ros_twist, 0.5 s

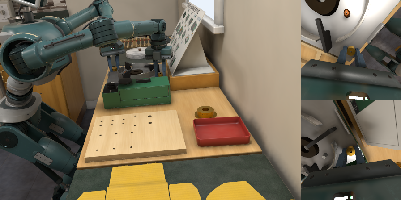R 551 -86 79, 0 -1 -100, 93 -36 0, 24. L 346 72 79, -1 0 -100, -97 -25 1, 24. Base. Camera 407 -1280 506, 7 91 -41, 99 -11 -8

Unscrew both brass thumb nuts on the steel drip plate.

right_twist: {linear: {x: -0.002, y: 0.000, z: 0.001}, angular: {x: 0.02, y: 0.00, z: 2.02}}
right_gripper: {position: 0.001}
left_twist: {linear: {x: 0.000, y: 0.001, z: 0.000}, angular: {x: 0.02, y: 0.00, z: 2.14}}
left_gripper: {position: 0.000}
cmd_vel: {linear: {x: 0.000, y: 0.000}, angular: {z: 0.000}}
